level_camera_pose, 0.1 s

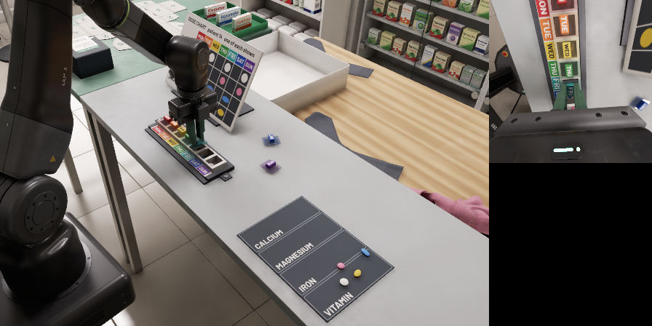R -124 678 916, 0 100 0, 78 0 62, 12. Base. Camera 729, 0 64 77, 100 1 0
R469670479500600500578500562012 B500500500

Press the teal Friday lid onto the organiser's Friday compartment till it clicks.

R469669479500600500578500562000
